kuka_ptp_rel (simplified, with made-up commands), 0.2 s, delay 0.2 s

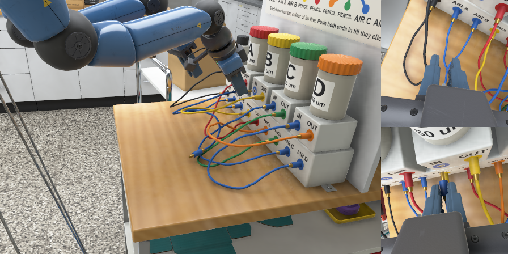R joints -26 23 76 -5 -66 30, 643 41 126, 53 17 -83, 0 -98 -20, 11. L joints -11 1 109 -8 -78 26, 549 160 139, 54 4 -84, 24 -97 11, 17. Torso joints 831. Base. Camera 286 -693 415, 26 85 -46, 96 -27 5

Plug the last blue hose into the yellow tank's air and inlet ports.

R: PTP_REL {A1 0.52, A2 2.10, A3 -3.29, A4 0.29, A5 1.19, A6 -0.46}
R: GRIP(0.0)
L: PTP_REL {A1 0.04, A2 0.13, A3 -0.22, A4 0.03, A5 0.04, A6 -0.03}
